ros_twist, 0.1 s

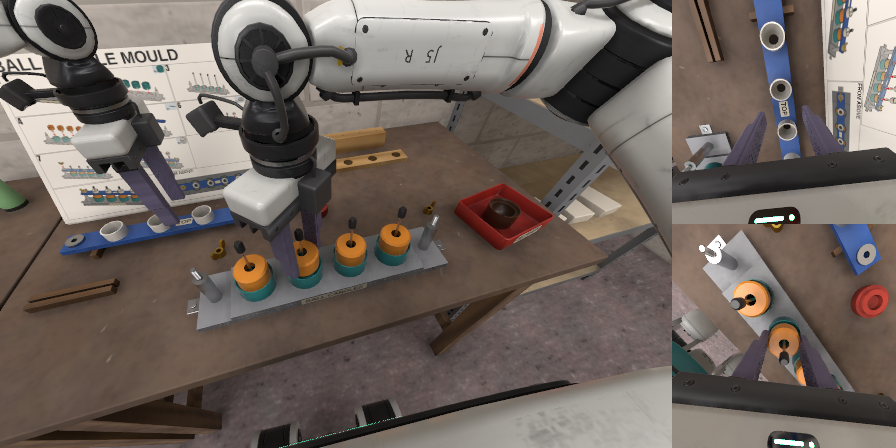R 360 -4 873, 1 0 -100, 76 -65 0, 48. L 518 221 869, 0 0 -100, 100 8 0, 58. Base. Camera 147 -15 1171, 66 -13 -74, -19 -98 0

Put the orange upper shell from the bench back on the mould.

right_twist: {linear: {x: 0.000, y: -0.003, z: -0.024}, angular: {x: 0.00, y: 0.00, z: 0.00}}
right_gripper: {position: 0.066}
left_twist: {linear: {x: 0.000, y: 0.000, z: 0.000}, angular: {x: 0.00, y: 0.00, z: 0.00}}
left_gripper: {position: 0.058}
cmd_vel: {linear: {x: 0.000, y: 0.000}, angular: {z: 0.00}}
